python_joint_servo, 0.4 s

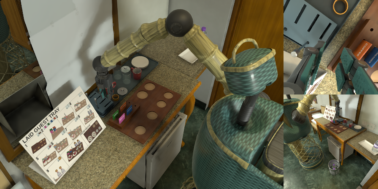R joints 134 -9 21 87 -13 -50 98, 784 43 914, -4 -4 -100, -92 -38 5, 31. Torso joints 569. Base. Camera -113 799 2178, 44 -52 -74, -76 -65 0
arm.servo_j([2.335, -0.158, 0.367, 1.527, -0.234, -0.872, 1.703])
arm.gripper.move(0.031)
torso.move(0.569)
base.move(0.000, 0.000, 0.000)

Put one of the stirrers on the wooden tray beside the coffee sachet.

arm.servo_j([2.237, -0.179, 0.409, 1.298, -0.295, -1.030, 1.535])
